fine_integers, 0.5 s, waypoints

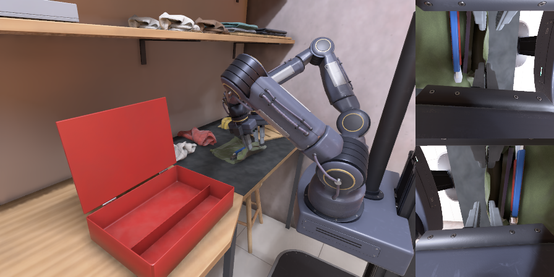R 395 -89 72, -23 16 -96, 97 -8 -24, 17. L 411 -10 69, -26 -21 -94, -96 17 23, 2. Base. Camera 57 845 471, 51 -77 -38, -83 -56 2
39497,-8944,7188,-21202,-19260,889,1659,41113,-976,6852,18327,-21136,-203,228,0,0,0

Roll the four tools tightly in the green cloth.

39559,-10636,5968,-19368,-18303,-995,2267,41123,-972,6858,18340,-21133,-200,216,2,-21,0
